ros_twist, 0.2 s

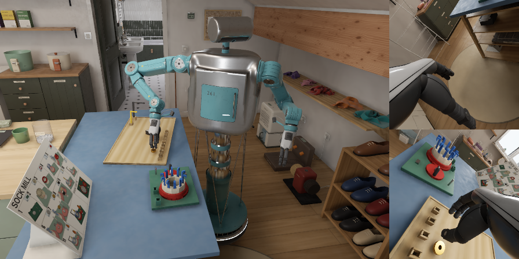R 306 -294 85, 0 0 -100, 98 18 0, 37, tips 15 21 124, 24 72 125, 6 72 125. L 191 365 90, -14 -3 -99, -99 -5 14, 96, tips 15 12 123, 21 -106 124, 4 -106 125. Base. Camera 1375 311 794, -84 -30 -45, -34 94 1

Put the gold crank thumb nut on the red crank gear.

right_twist: {linear: {x: -0.083, y: -0.094, z: -0.061}, angular: {x: -0.02, y: 0.01, z: 0.68}}
right_gripper: {position: 0.035}
right_thumb: {thumb_x: 0.000, thumb_y: -0.011, thumb_z: 0.003}
right_index: {index_x: 0.000, index_y: 0.011, index_z: 0.002}
right_middle: {middle_x: 0.000, middle_y: 0.006, middle_z: 0.002}
left_twist: {linear: {x: 0.000, y: 0.000, z: 0.000}, angular: {x: 0.00, y: 0.00, z: 0.00}}
left_gripper: {position: 0.096}
left_thumb: {thumb_x: 0.000, thumb_y: 0.000, thumb_z: 0.000}
left_index: {index_x: 0.000, index_y: 0.000, index_z: 0.000}
left_middle: {middle_x: 0.000, middle_y: 0.000, middle_z: 0.000}
cmd_vel: {linear: {x: 0.000, y: 0.000}, angular: {z: 0.00}}
